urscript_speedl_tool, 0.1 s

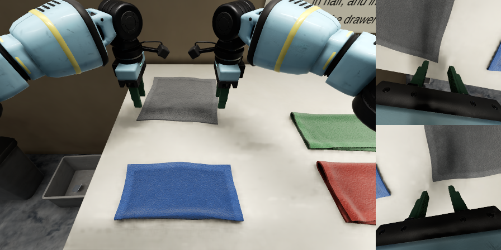R 98 324 424, -1 100 0, 0 0 100, 45. L -144 323 427, 0 100 0, -1 0 -100, 44. Base. Head 0 46. Camera 1218, 0 72 70, 100 0 0

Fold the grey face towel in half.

speedl(in_tool([0.000, 0.000, 0.000, 0.00, 0.00, 0.00]), a=5) # right
rq_move(150) # right
speedl(in_tool([0.000, 0.000, 0.000, 0.00, 0.00, 0.00]), a=5) # left
rq_move(154) # left
set_base([0.042, 0.008, 0.00])
set_head([0.00, 0.00])
